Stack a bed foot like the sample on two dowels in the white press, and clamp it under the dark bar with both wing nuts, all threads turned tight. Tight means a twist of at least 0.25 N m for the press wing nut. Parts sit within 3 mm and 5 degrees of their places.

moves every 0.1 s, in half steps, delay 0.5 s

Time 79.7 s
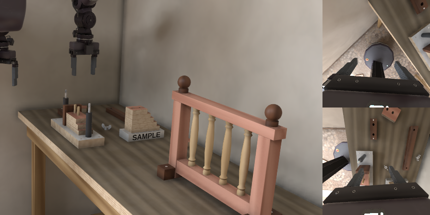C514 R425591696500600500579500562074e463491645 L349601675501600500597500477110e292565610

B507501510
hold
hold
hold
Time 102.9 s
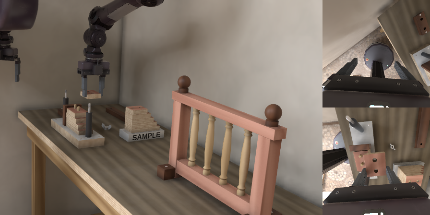C514 R439605664500600500585500553055e488503619 L345602694500600500599500487110e295565621

R492518496
R496514498
R499512498
R499510498
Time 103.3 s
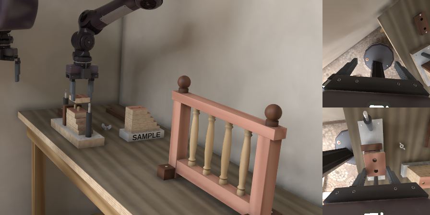C514 R429608658500600500585500553055e487506625 L345602694501600500599499487110e294565621

R497504499
hold
hold
hold
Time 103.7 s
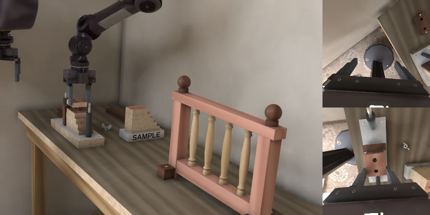C514 R428612658500600500585500553055e486508627 L345602694500600500599499487110e294565621

R499506498
R499512496500502500500
R499512496
R499508498500502500519
R498504497499500498500
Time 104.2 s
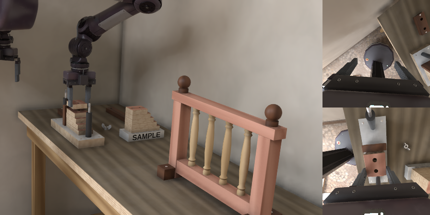C514 R428613658500600500585500552055e486509628 L345602694501600500599499487110e294565621

R498502497
hold
hold
hold
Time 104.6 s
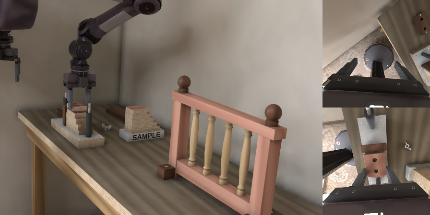C514 R428616657500600500586500552055e486510627 L345602694501600500599499487110e294565621

hold
hold
R499474503501516502500
R504450507501536502500
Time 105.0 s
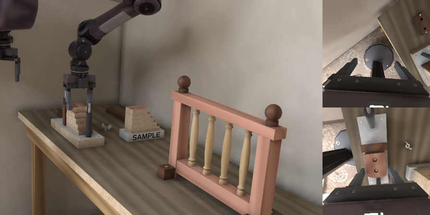C514 R428616657501600500586500552074e486510628 L345602694501600500599499487110e294565621

R517452522500560500500
R532468541500582500500
R546486559500596500500e498488504
R551500567500602500497e497492514
R553510570499606498500e499502520
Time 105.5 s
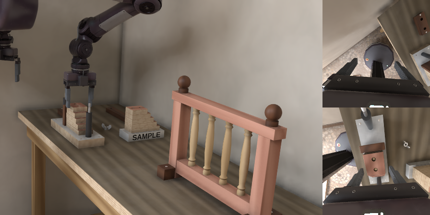C514 R428613658500600500590500544074e486509627 L345602694501600500599499487110e294565621

R554516568499610498500e496506524
R553520566500612500500
R551522567502612499500
R550524565502612499500
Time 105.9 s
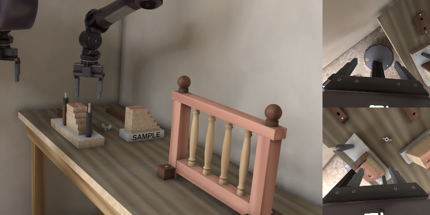C514 R437607668500600500598500482074e487506624 L345602694501600500599499487110e295565622

R551524567502612499500
R551524567500608500500
R551526567500604500500e482520545
R552528564499600498500
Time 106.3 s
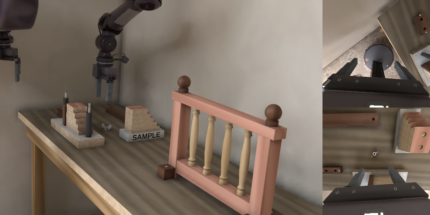C514 R449611683499600500551500414071e486507629 L345602694501600500599499487110e294565621

R551530563501592497500
R542534554502572499500
R537532545502550499500
R525528531502526499500
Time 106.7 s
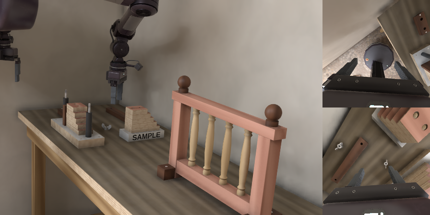C514 R461617698499600500471500404071e484512636 L345602694501600500599499487110e294565621

R511524517
R504514507
hold
R496498498
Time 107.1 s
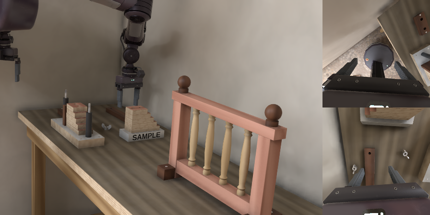C514 R471624710499600500423499436071e478518646 L345602694501600500599499487110e294565621

hold
hold
hold
R497516499497500499500
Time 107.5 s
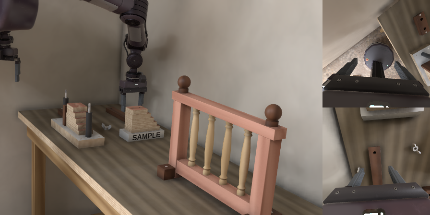C514 R475629715500600500416500445071e474522651 L345602694501600500599499487110e294565621

R498534501
R498542501
R500540500502500499460
R498534497502500499460
R498524497500500500460
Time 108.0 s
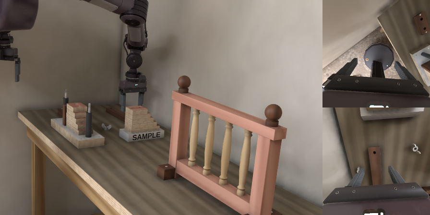C514 R475629715500600501416500445071e474522651 L345602694501600500599499487110e294565621

R496512498500500500460
R498502501502500499460
R499498498500500500460
hold
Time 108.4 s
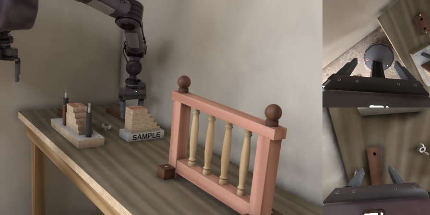C514 R475638716500600499417500445071e470527654 L345602694501600500599499487110e294565621

hold
hold
hold
hold
